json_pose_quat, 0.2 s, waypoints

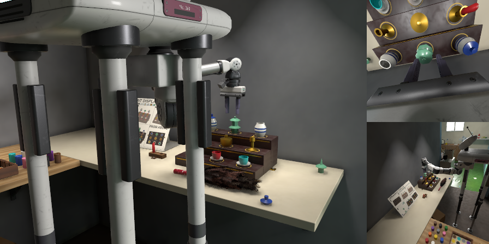R 786 67 242, 0 0 -100, -2 100 0, 41. Base. Camera -541 -583 485, 80 57 -20, 58 -82 -2
{"arm": {"position": [0.786, 0.067, 0.242], "rotation": [0.001, -0.011, 1.000, 0.002], "gripper": 0.041}, "base": [0.000, 0.000, 0.000]}

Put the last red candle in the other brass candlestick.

{"arm": {"position": [0.767, 0.110, 0.253], "rotation": [0.001, -0.033, 0.999, 0.002], "gripper": 0.032}}
